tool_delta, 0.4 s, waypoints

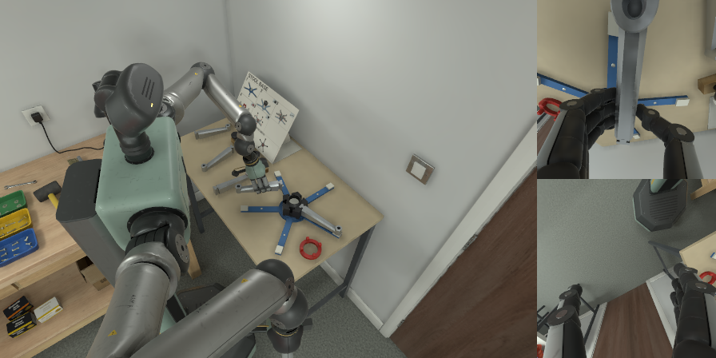R 30 838 230, 0 100 0, -13 0 99, 126, tips 0 -75 145, 23 74 147, 0 74 147, -23 74 147. L -26 1041 903, 29 96 0, -8 3 100, 22, tips 0 20 143, 23 -20 146, 0 -20 146, -23 -21 146. Base. Camera 1165, 0 74 67, 100 1 0

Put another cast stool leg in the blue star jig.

R501500500500500500500 L493460525505499509486t500474487i500516495m500517493r500517495 B500500500
